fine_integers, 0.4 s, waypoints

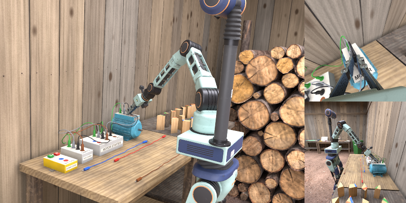R 679 -331 187, 74 -21 -64, -27 -96 1, 13. Base. Camera -438 1335 646, 49 -85 -19, -86 -51 6
67889,-33118,18721,27153,-3674,12682,1278,0,0,0

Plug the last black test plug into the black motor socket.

67773,-33206,18421,27481,-3719,12096,2818,20,7,1
